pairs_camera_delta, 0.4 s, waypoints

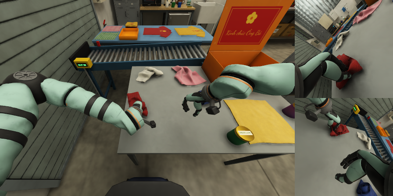R 185 59 423, 14 78 61, -55 -44 70, 26, tips 12 20 104, 17 59 105, 3 59 105. L -42 73 530, 0 47 88, 0 88 -47, 1, tips 14 -28 106, 18 -42 105, 4 -41 105. Base. Head 0 36. Camera 474, 0 -64 -77

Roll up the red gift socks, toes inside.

R: position x=+0 y=+0 z=+0 grip=+1 thumb thumb_x=+0 thumb_y=+0 thumb_z=+0 index index_x=+0 index_y=+0 index_z=+0 middle middle_x=+0 middle_y=+0 middle_z=+0 | L: position x=+0 y=-14 z=-10 rotation rx=-8.1 ry=-1.0 rz=-1.5 grip=-1 thumb thumb_x=+6 thumb_y=-43 thumb_z=-26 index index_x=-5 index_y=+28 index_z=-17 middle middle_x=+0 middle_y=+13 middle_z=-8 | base forward=+0 left=+0 turn_left=+0.0
